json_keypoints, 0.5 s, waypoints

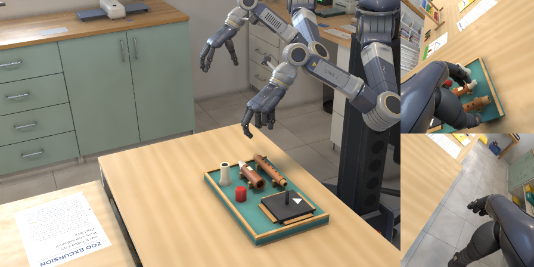R 488 -77 1012, 0 0 -100, 100 0 0, 96, tips 15 -12 123, 21 106 124, 4 106 125, -13 107 122, -28 104 102. L 525 281 935, 0 0 -100, -99 -13 0, 60, tips 15 -8 124, 24 -82 125, 6 -85 125, -10 -40 66, -21 -39 60. Base. Camera 1114 1376 1585, -30 -83 -47, -93 37 -5
{"right": {"points": [488.0, -76.5, 1131.5, 429.8, -76.8, 1011.7, 545.8, -76.8, 1011.4], "thumb": [15.0, -12.0, 123.1], "index": [21.1, 105.6, 124.2], "middle": [3.9, 106.3, 125.3], "ring": [-12.5, 106.7, 121.6], "little": [-28.1, 104.4, 102.2]}, "left": {"points": [525.7, 280.1, 1054.8, 485.6, 275.3, 934.9, 565.2, 286.0, 934.7], "thumb": [15.1, -8.4, 124.4], "index": [23.9, -81.9, 125.5], "middle": [5.9, -85.4, 125.3], "ring": [-10.0, -40.1, 66.5], "little": [-21.0, -39.4, 59.5]}, "base": [0.0, 0.0, 0.000]}

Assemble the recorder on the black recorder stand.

{"right": {"points": [487.8, -76.7, 1131.5, 429.5, -76.8, 1011.7, 545.5, -76.8, 1011.4]}, "left": {"points": [628.7, 320.8, 1042.1, 599.1, 312.0, 921.9, 659.9, 330.8, 922.4], "thumb": [15.1, -19.2, 123.9], "index": [23.4, -74.9, 125.0], "middle": [5.8, -74.5, 124.9], "ring": [-10.1, -39.9, 66.5], "little": [-20.9, -39.4, 59.0]}, "base": [0.0, 0.1, 0.000]}
